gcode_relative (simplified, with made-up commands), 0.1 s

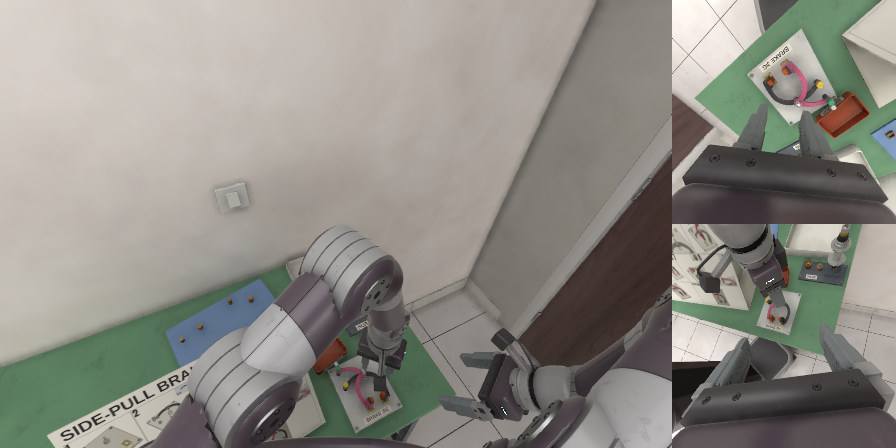R 266 -234 254, 36 55 -75, 79 -61 -8, 94. L 341 -95 133, 0 0 -100, 35 94 0, 45. Base. Camera 24 -1 909, 72 1 -70, 1 -100 0

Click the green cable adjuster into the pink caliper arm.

T2 G91 G1 X-1.1 Y-1.1 Z-0.7 A0.0 B0.0 C0.9 S40.8
